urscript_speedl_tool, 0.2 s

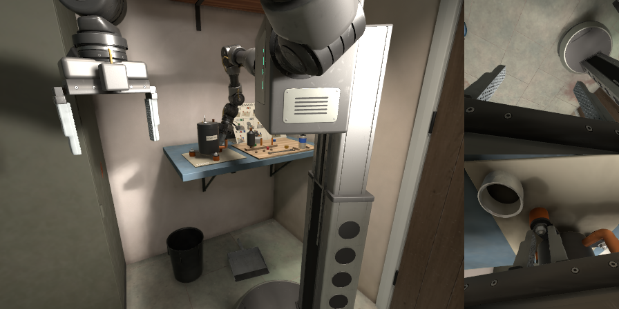R -84 301 1250, -35 89 -28, 62 0 -78, 21. L -191 73 352, 0 100 0, 74 0 68, 110. Base. Camera 356, -1 28 96, 100 3 0

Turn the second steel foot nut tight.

speedl(in_tool([-0.002, 0.000, 0.000, -0.85, 0.02, -1.73]), a=5) # right
rq_move(207) # right
speedl(in_tool([0.000, 0.000, 0.000, 0.00, 0.00, 0.00]), a=5) # left
rq_move(0) # left
set_base([0.000, 0.000, 0.00])
